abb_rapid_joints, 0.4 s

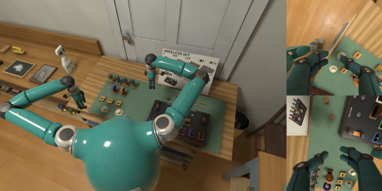R joints 94 69 -71 107 -80 91 68, 448 -215 208, -1 0 -100, -99 16 1, 29, tips 0 -24 145, 12 22 147, -12 22 147. L joints 100 89 -78 130 -75 84 66, 346 264 215, -1 0 -100, 100 7 -1, 29, tips 0 23 145, 12 -22 147, -12 -23 147. Torso joints 472. Base. Camera -267 -164 1118, 57 2 -82, -8 -99 -8
T_ROB_R: MoveAbsJ [94.4,69.2,-70.8,107.4,-80.4,90.8,68.3], vmax, fine, tool0;
T_ROB_R: g_MoveTo 28.7;
T_ROB_R: Set_thumb [0.0,-23.5,145.2];
T_ROB_R: Set_index [11.5,22.3,147.0];
T_ROB_R: Set_middle [-11.5,22.2,146.6];
T_ROB_L: MoveAbsJ [99.8,89.4,-78.3,130.2,-74.7,83.7,66.1], vmax, fine, tool0;
T_ROB_L: g_MoveTo 28.7;
T_ROB_L: Set_thumb [0.0,23.4,145.4];
T_ROB_L: Set_index [11.5,-22.2,146.6];
T_ROB_L: Set_middle [-11.5,-22.5,146.7];
Set_torso [471.8];
Set_base [0.0,0.0,0.0];

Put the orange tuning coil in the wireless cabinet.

T_ROB_R: MoveAbsJ [97.4,49.5,-71.3,93.4,-84.3,91.8,43.6], vmax, fine, tool0;
T_ROB_R: g_MoveTo 28.5;
T_ROB_R: Set_thumb [0.0,-23.6,145.2];
T_ROB_R: Set_index [11.5,21.9,146.4];
T_ROB_R: Set_middle [-11.5,22.0,147.0];
T_ROB_L: MoveAbsJ [99.8,89.3,-78.3,130.2,-74.8,83.6,66.1], vmax, fine, tool0;
T_ROB_L: g_MoveTo 28.8;
T_ROB_L: Set_thumb [0.0,23.3,145.5];
T_ROB_L: Set_index [11.5,-22.5,146.6];
T_ROB_L: Set_middle [-11.5,-22.3,146.7];
